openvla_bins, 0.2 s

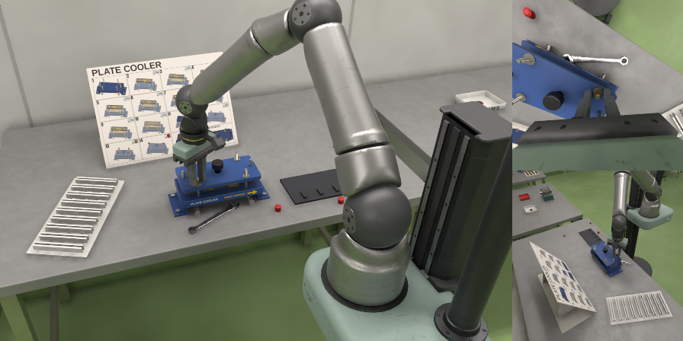R -152 21 1277, -1 82 57, -62 44 -65, 22. Camera 856, 2 -82 -57

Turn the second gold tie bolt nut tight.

128 128 128 128 127 127 51
